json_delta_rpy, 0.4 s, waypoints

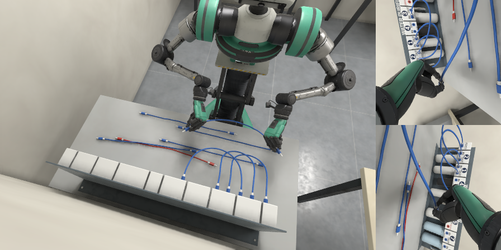R 466 -178 166, 56 -51 -65, 67 74 -1, 2, tips 16 35 124, 16 59 126, 7 46 63, -11 43 56, -22 42 51. L 466 227 163, 52 55 -65, -71 70 3, 2, tips 16 -35 124, 19 -59 127, 7 -45 63, -10 -43 56, -22 -42 51. Base. Camera 872 -55 1022, -43 -14 -89, -26 96 -2

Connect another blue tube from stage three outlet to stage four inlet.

{"right": {"position": {"x": 43.6, "y": 0.0, "z": 33.2}, "rotation": {"roll": 1.4, "pitch": 1.3, "yaw": 15.3}, "grip": 0.00, "thumb": {"thumb_x": 2.1, "thumb_y": 28.4, "thumb_z": -12.2}, "index": {"index_x": 5.0, "index_y": -27.0, "index_z": -13.0}, "middle": {"middle_x": -0.1, "middle_y": -0.2, "middle_z": 0.8}, "ring": {"ring_x": 0.3, "ring_y": 0.0, "ring_z": 0.1}, "little": {"little_x": 0.5, "little_y": -0.3, "little_z": 0.2}}, "left": {"position": {"x": 44.3, "y": -72.4, "z": 33.5}, "rotation": {"roll": -1.9, "pitch": 1.1, "yaw": -16.6}, "grip": 0.00, "thumb": {"thumb_x": 3.3, "thumb_y": -29.2, "thumb_z": -13.0}, "index": {"index_x": 2.5, "index_y": 29.1, "index_z": -14.0}, "middle": {"middle_x": 0.0, "middle_y": 0.5, "middle_z": 0.6}, "ring": {"ring_x": -0.2, "ring_y": 0.8, "ring_z": 0.7}, "little": {"little_x": 0.8, "little_y": 0.9, "little_z": 0.5}}, "base": {"forward": 0.0, "left": -0.4, "turn_left": 0.0}}
